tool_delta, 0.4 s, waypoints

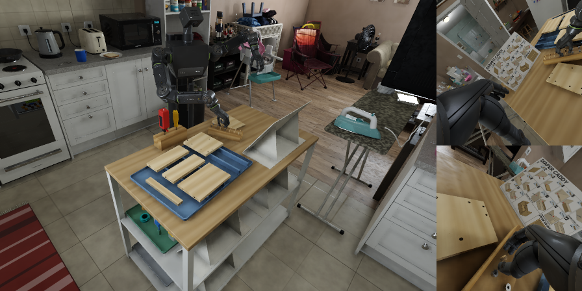R 84 784 1355, 0 100 0, 97 0 -23, 22, tips 13 22 105, 20 57 105, 5 56 105, -8 34 56, -18 33 50. L 290 527 1714, -1 100 0, -45 0 89, 81, tips 13 10 103, 18 -89 104, 3 -90 105, -11 -90 102, -24 -88 86. Base. Camera 1646, 4 57 82, 100 -7 0

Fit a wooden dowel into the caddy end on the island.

R500500504500500500501t500500500i500500500m500501500r500500500l500500500 B500500500
